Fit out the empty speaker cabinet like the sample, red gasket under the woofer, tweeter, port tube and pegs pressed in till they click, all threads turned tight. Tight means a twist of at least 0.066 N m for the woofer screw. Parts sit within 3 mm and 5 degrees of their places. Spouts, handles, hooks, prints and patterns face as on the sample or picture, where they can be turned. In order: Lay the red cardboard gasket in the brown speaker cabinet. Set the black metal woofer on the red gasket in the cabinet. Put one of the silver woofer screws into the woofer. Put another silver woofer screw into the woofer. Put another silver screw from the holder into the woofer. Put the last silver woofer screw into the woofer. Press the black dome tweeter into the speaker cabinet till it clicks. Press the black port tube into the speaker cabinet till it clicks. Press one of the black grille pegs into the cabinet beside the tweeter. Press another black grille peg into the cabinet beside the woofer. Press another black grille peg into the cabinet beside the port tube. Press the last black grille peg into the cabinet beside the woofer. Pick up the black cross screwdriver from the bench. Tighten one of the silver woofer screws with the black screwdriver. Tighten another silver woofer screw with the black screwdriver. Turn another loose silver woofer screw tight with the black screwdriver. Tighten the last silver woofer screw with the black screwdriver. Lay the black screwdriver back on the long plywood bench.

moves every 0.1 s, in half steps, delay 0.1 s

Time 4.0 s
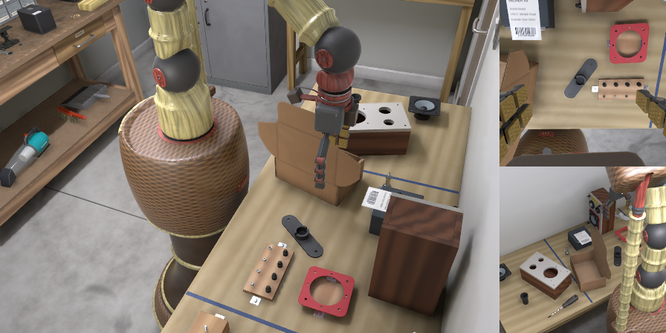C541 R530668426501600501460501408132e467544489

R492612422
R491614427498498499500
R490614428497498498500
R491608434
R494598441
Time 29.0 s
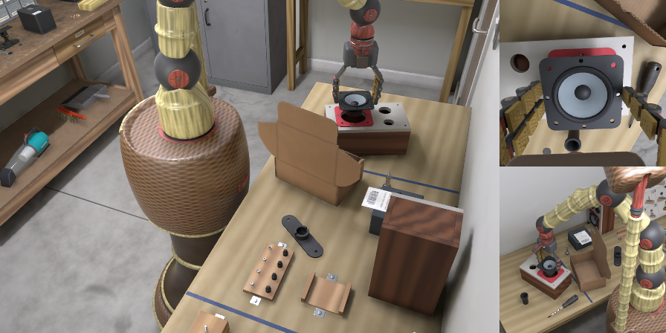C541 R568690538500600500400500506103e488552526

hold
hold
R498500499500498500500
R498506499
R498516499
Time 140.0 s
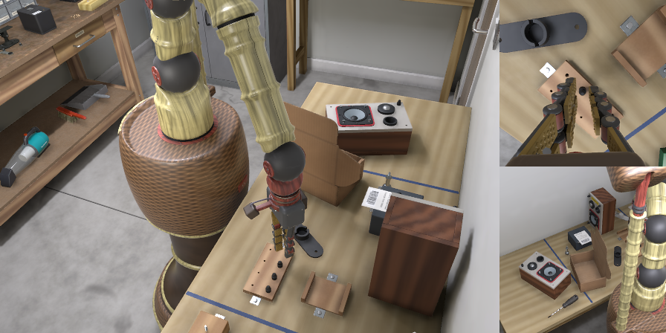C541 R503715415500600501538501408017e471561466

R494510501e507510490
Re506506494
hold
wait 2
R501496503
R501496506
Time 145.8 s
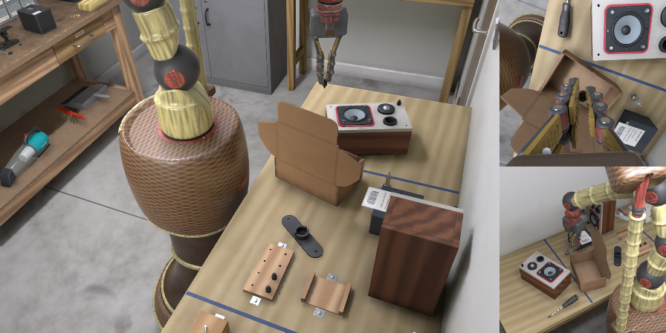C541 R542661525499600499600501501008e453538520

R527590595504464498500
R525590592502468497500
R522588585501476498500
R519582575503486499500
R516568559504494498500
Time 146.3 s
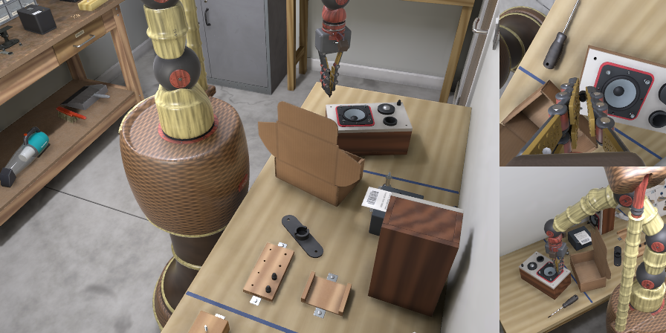C541 R549685548499600499597501525008e474546529

R510554543
R505536528
R503522514
R499510504
hold
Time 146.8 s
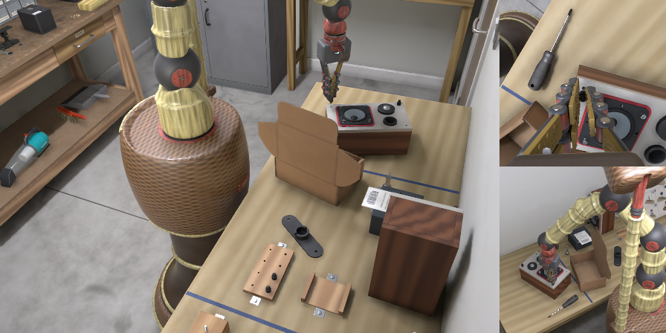C541 R551694555500600500597500526008e482550533

hold
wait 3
R497496498
hold
hold
hold
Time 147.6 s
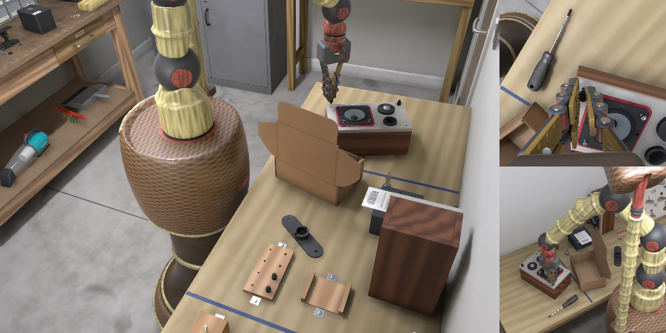C541 R551694555500600500597500526008e481550533

R498502499
R500508500
R498512499
R498510499
R496510499
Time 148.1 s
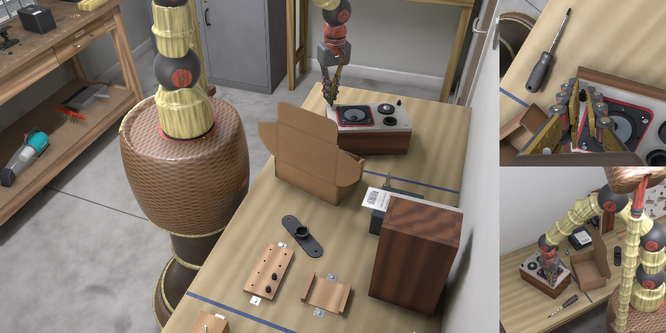C541 R552697555500600500597500526008e483551533

R496510499
R496510499
hold
hold
hold
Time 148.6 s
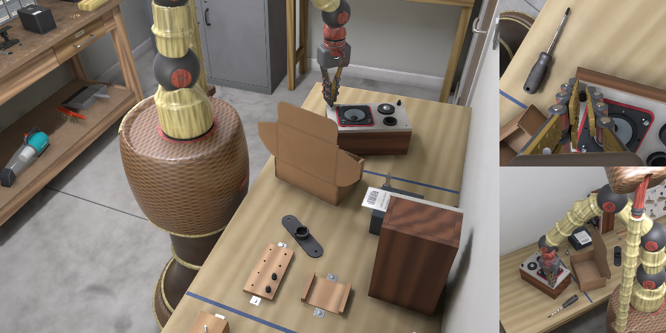C541 R552698555500600500597500526008e484552534

R492508497
R492512497
R492520497
R492528497
R492532497
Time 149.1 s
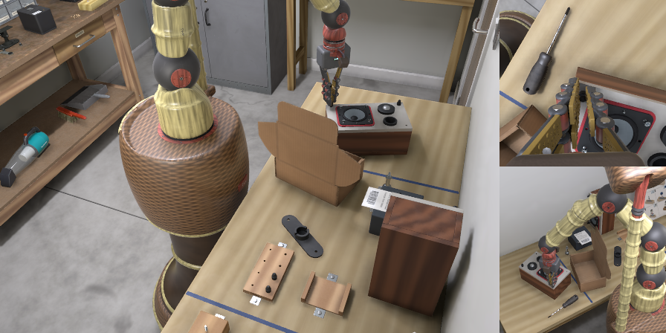C541 R552699555501600500597499526008e485552534

R492540497
R492546497
R500498500500500500500
hold
hold
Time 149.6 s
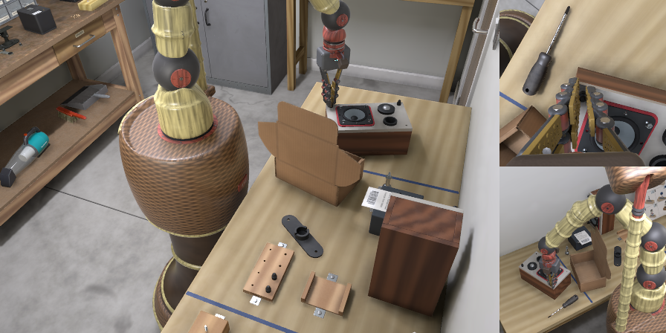C541 R552700556501600499597500525008e485553534

hold
hold
R495506497
R495510497
R495504497
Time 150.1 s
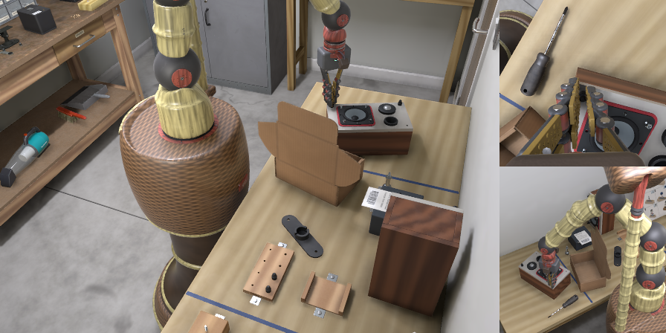C541 R552700556501600500597499526008e485552534

R495498497
R495496497
hold
hold
R494496498499500502509
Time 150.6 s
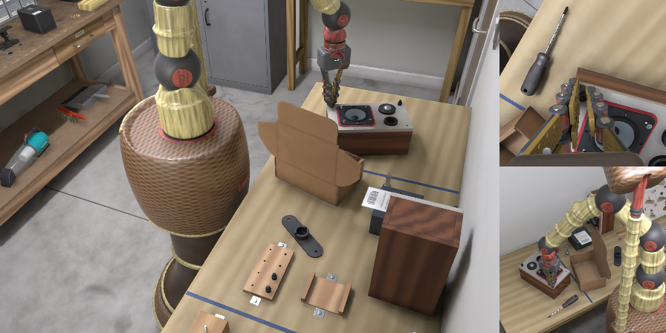C541 R552700555501600500597499526008e485552534

hold
hold
hold
hold
hold
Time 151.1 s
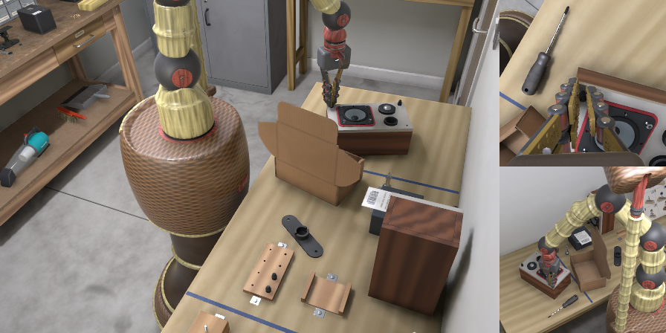C541 R552700555500600500597500526015e485552534

hold
hold
R498496499
hold
hold
hold
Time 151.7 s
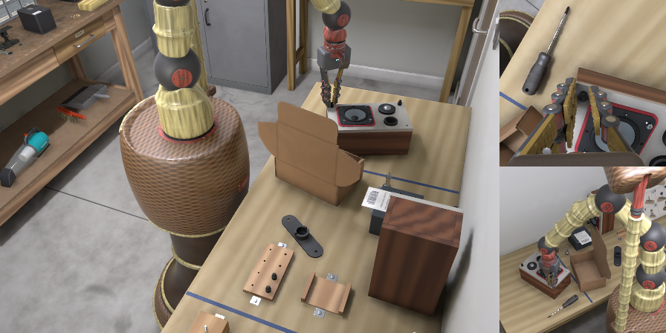C541 R552700555500600499597500526017e485552534

R498480499
R498462496
R494450487
R488446471
R482434447
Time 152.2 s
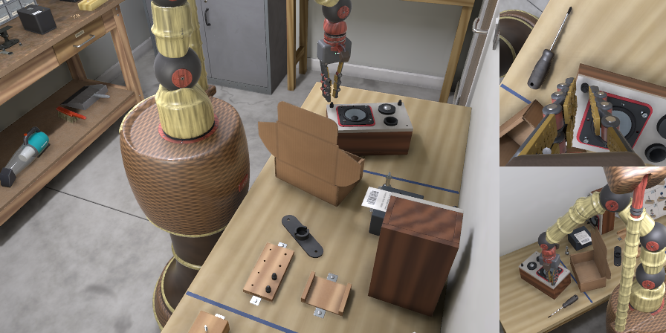C541 R551691553500600500597500526017e479548531

R474422424
R469412409500504500500
R465408402500506500500
R463410398499506502500
R464410396499506502500
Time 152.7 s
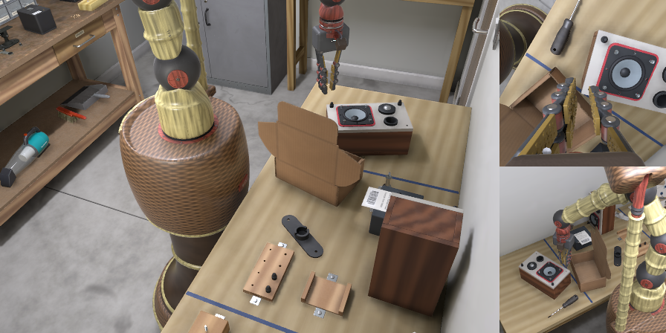C541 R543669529501600501597499523017e457539520

R464414396499506502500
R463420398497506501500
R463432405496506502500
R463442412498506503500
R466452417499504502500
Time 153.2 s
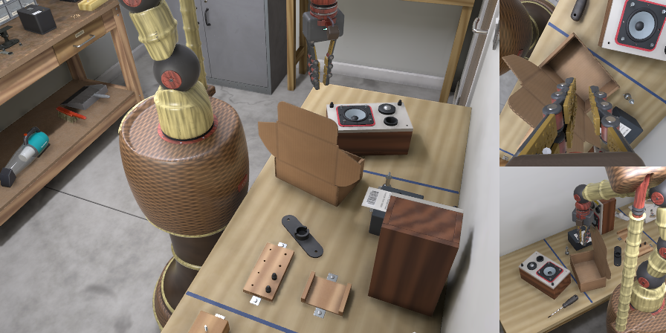C541 R534650503501600501598499518017e440536518

R466462417497504501500
R465470416497504501500
R463480415499504502500
R461494414499504502500
R460510416497504501500
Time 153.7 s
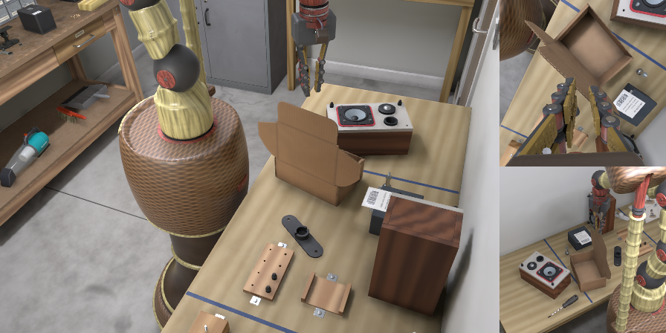C541 R525644481501600501599499514017e435536519

R461526418497504501500
R463538422499506502500
R465552423
R465564423497504501500
R463580419497506501500
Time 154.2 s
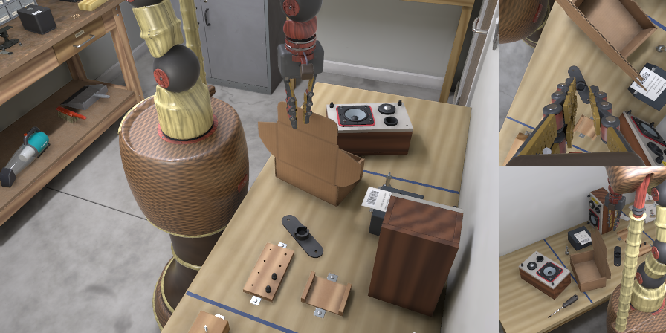C541 R516655461501600501599499510017e442537515

R461592414497506501500
R463602412497506501500
R464604413497506501500
R466604414497506501500
R466604414497506501500
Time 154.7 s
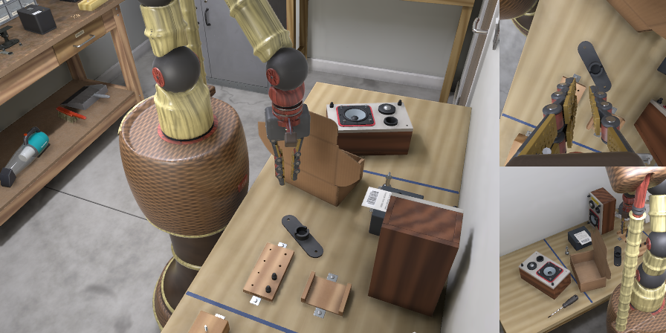C541 R507682438500600502600500505017e457543496

R467604413497506501500
R469604414498506499500
R471596418
R474586424496504499500
R479570438
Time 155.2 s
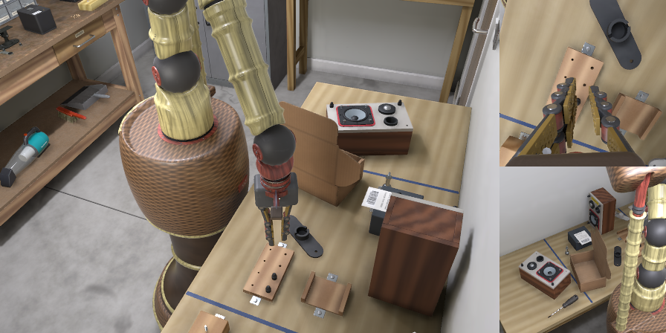C541 R499708415501600502600499500017e466557470

R484556456
R490538472
R493524486
R496510495
hold
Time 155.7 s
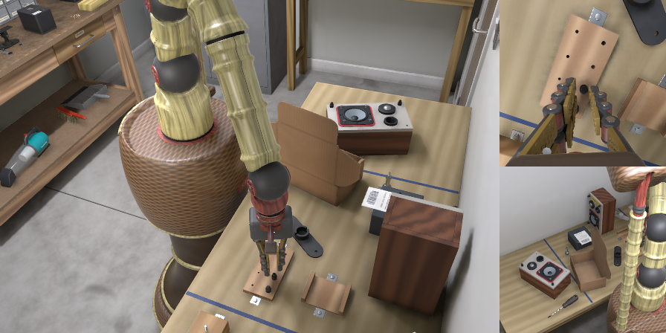C541 R497718407500600501600500500017e468564461

hold
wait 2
R501498503
R501496506
hold
hold
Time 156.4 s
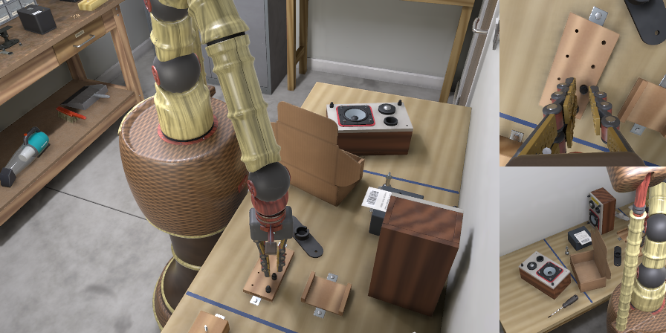C541 R497718408500600500600500500017e468564462

hold
R499506502
R501514503
R501518503
R499516502
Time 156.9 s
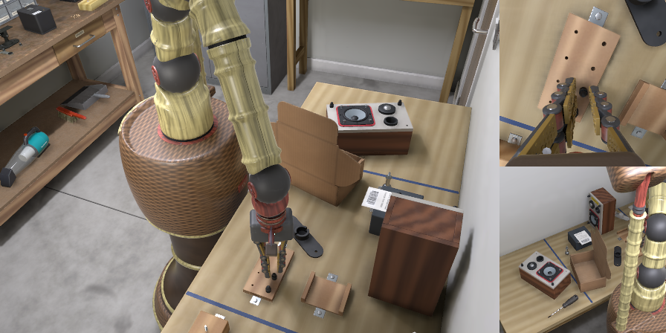C541 R497721408500600500600500500017e469565460

R499512502
R499504502
R499500502
R499498502500500500491
hold
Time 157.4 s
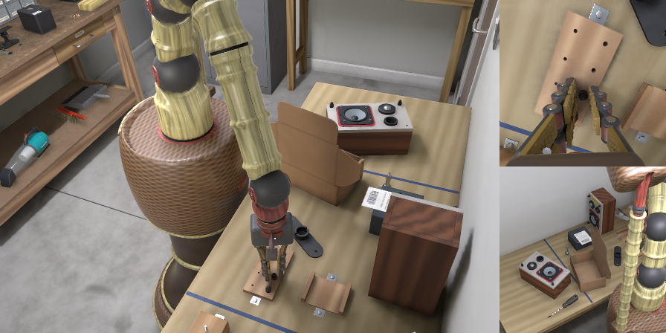C541 R497723408500600500600500500017e470567459

hold
hold
hold
hold
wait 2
R499480504
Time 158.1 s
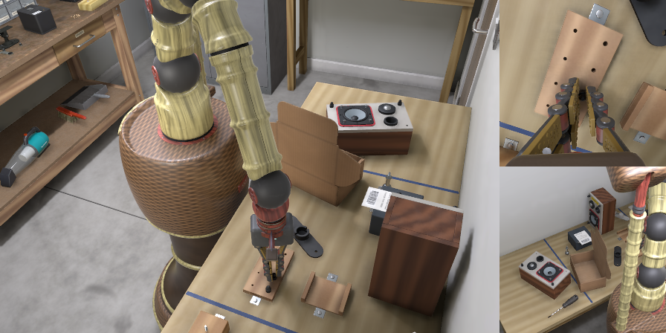C541 R497723407500600501600500500009e470567459

R499462504
R503454507
R511460512
R532462528
R553460543
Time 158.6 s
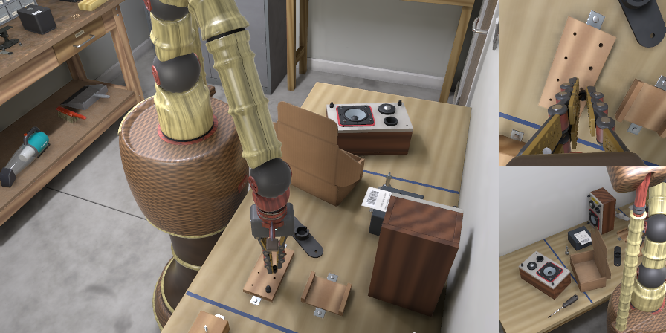C541 R499715409500600500600500500009e469561465

R577456554
R594452561500502500500
R606452561
R611452557500502500500
R615454551501504498500
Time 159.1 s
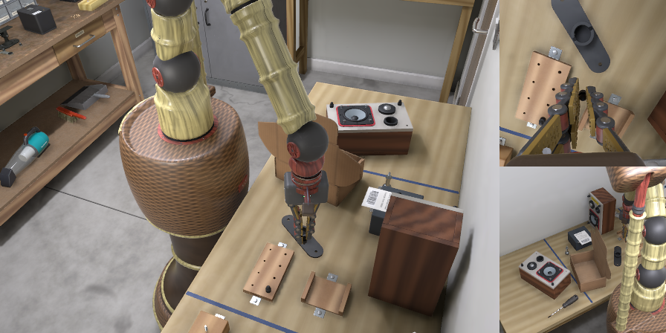C541 R522703424500600500600500499009e477556478

R619460546501504498500
R623466539501504498500
R627470537501504498500
R626478541501504498500
R620486551501504498500
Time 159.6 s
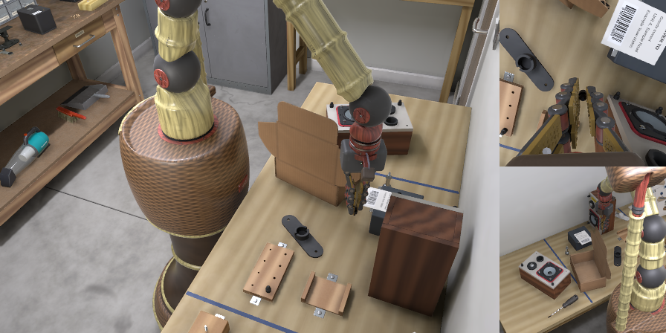C541 R555694435499600500600501495009e491559483

R609492571
R597494589499504497500
R580496604
R568498613501504496500
R558500618502504497500
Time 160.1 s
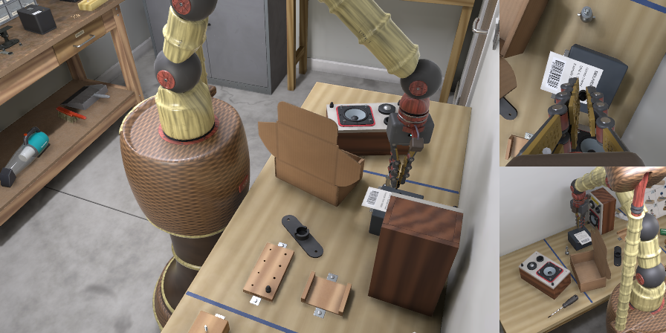C541 R582693458499600499600501492009e503564493

R551500621501504498500
R547498623
R542496624501502498500
R539496625503504499500
R537496624503504499500
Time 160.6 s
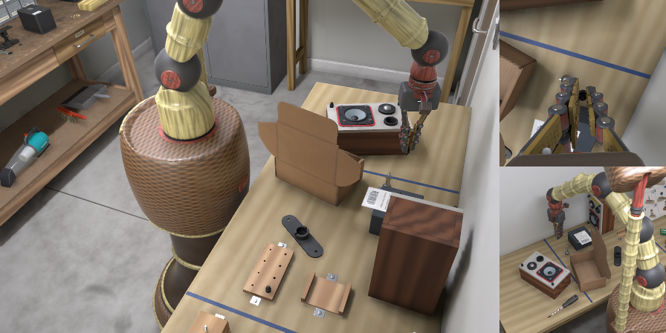C541 R596693491500600499599500489009e510566508

R534498614
R529496604501502498500
R521498584
R515500563
R509502540
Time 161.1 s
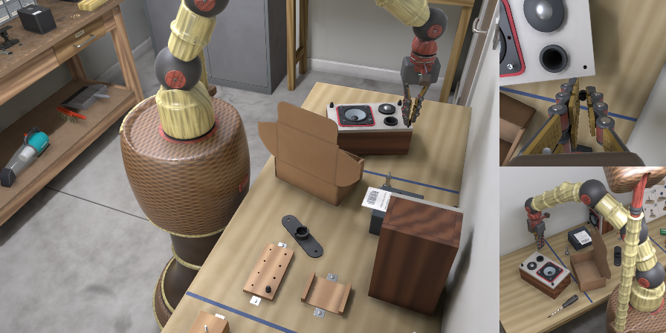C541 R604693519500600499599500487009e515569520

R503504524
R501500510
hold
hold
hold
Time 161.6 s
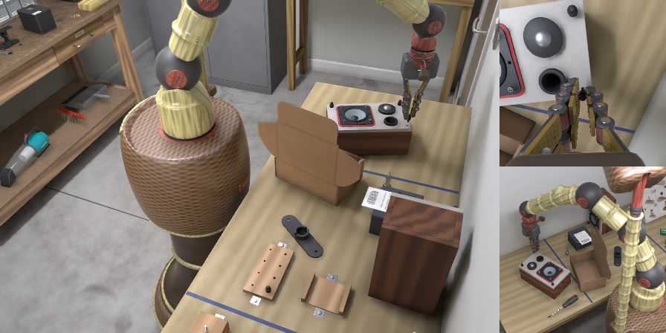C541 R606694524500600500599500487009e515570521

hold
hold
R497496498
R495494497
hold
R497496498
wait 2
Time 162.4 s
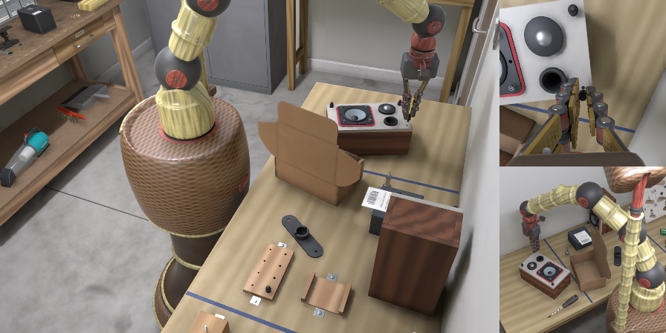C541 R605694523500600500599500487009e515570521

R498502499
R497508501
R497512501
R497512501
R496512499
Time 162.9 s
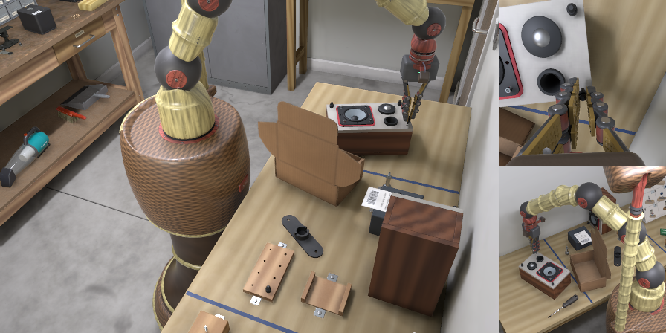C541 R606697524500600500599500487009e516571521

R496512499
R497508498
hold
hold
R496518499
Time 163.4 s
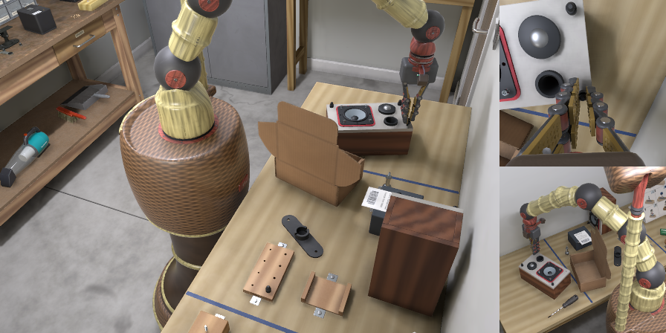C541 R606698524500600500599500487009e517572521

R496528499
R494534498
R494540498
R494546498
R494550498
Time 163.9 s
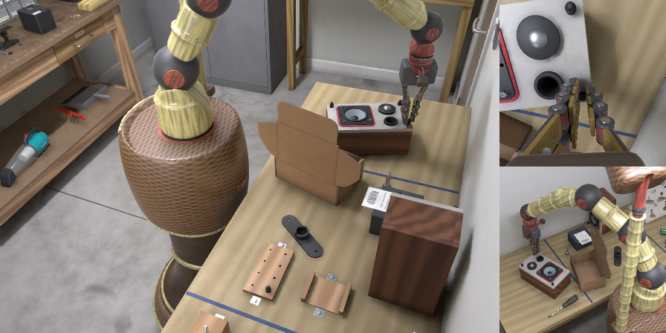C541 R606699524501600500599499487009e519573521

hold
R501500498500500500500
hold
hold
hold
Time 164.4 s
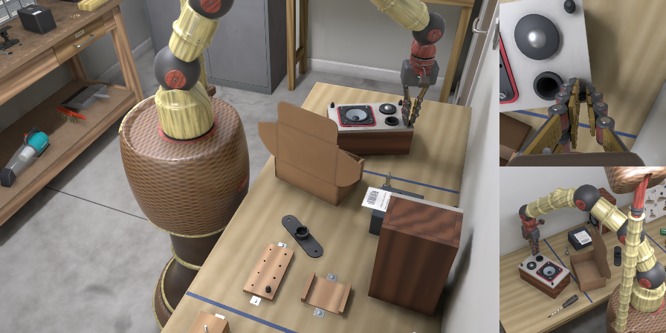C541 R607700524500600499599500486009e518573522

hold
R492506497
R494510498
R494506498
R494500498
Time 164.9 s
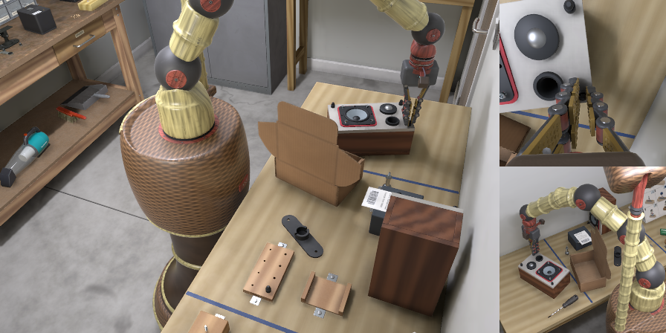C541 R607700524501600499599499486009e518573521

R492498497
R492496497
hold
hold
R494496498500500500508
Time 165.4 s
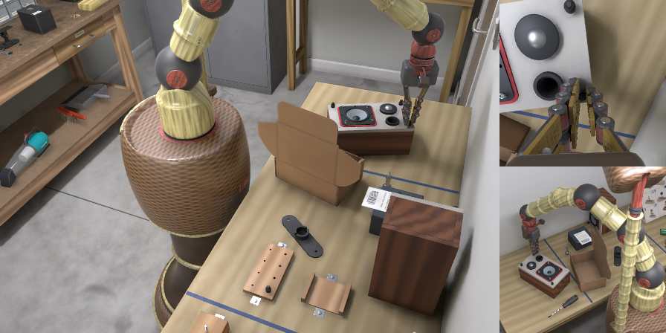C541 R607700524501600500599499487009e518572521

hold
hold
hold
hold
hold
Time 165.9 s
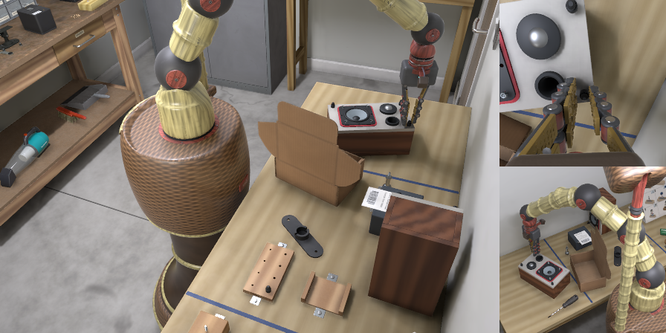C541 R606700524501600499599499487017e518573521

hold
R496496499
hold
hold
hold
R498480499
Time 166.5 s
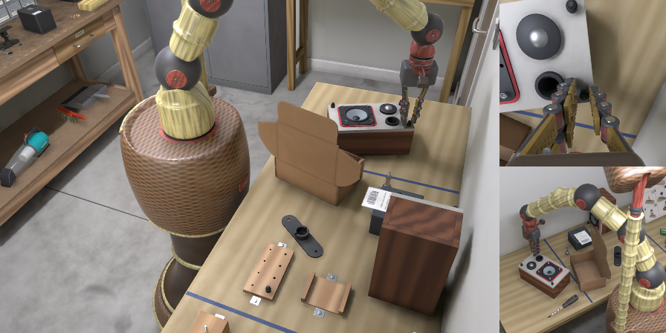C541 R606700524501600499599499487017e518572521

R497464498
R491462484500500500500
R482474466
R475484437
R466492410
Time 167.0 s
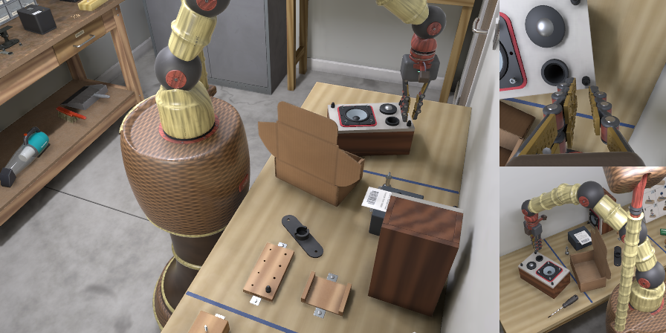C541 R604693517501600499599499487017e514568518

R458498387
R454496375500498500500
R452494371500496500500
R452492371499496502500
R452490371499496502500
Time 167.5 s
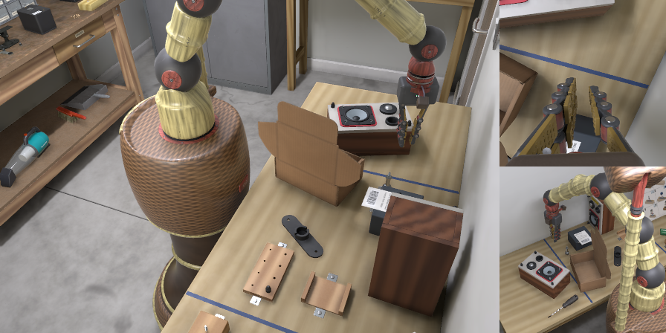C541 R592693484500600500599500489017e507564503

R450490370
R446486372500496500500
R442484374
R430482381499496502500
R419484390499496502500
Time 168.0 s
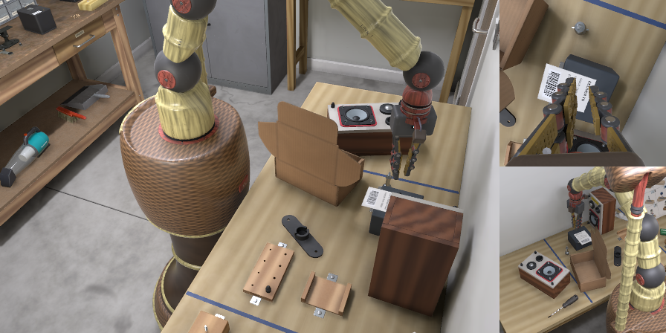C541 R578690450500600501600500492017e499562489

R402490405
R389500418497496501500
R381512430
R377522439500496500500
R378532445
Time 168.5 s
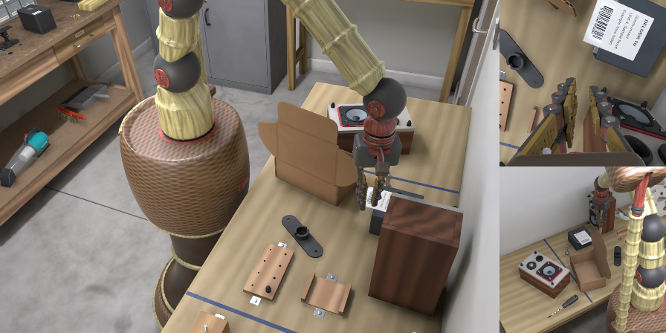C541 R549692429501600501600499495017e485557480

R380538446499496502500
R380542446
R383544445499496502500
R384546444499496502500
R385548445499496502500
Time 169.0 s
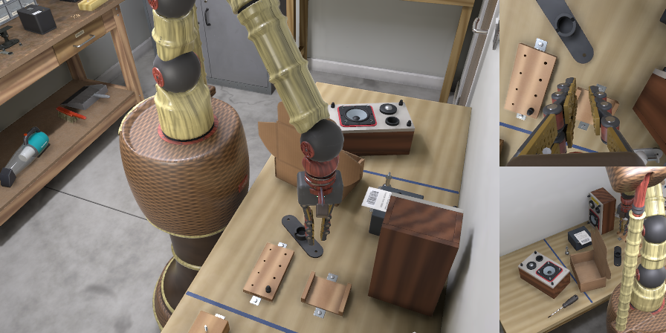C541 R517704413501600501600499498017e474559471

R396548447
R408544450
R426538460
R445530468
R465522481
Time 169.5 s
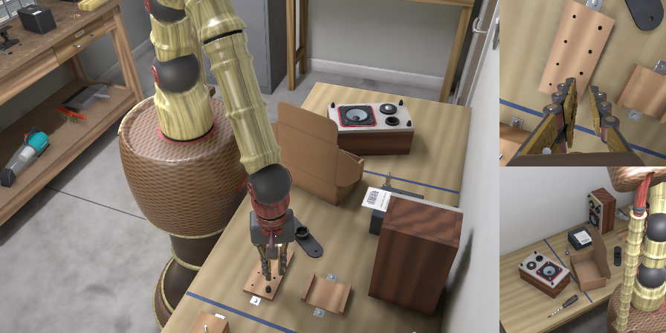C541 R495715400501600501600499499017e466565459

R480516491
R492506497
hold
R499496502
hold
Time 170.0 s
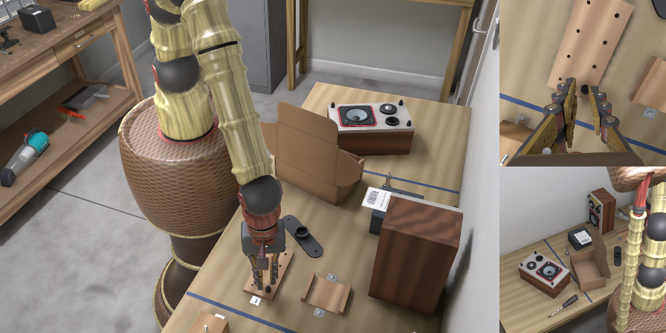C541 R492718399500600500600500499017e466566457

hold
hold
R501496506
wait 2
R499498504
hold
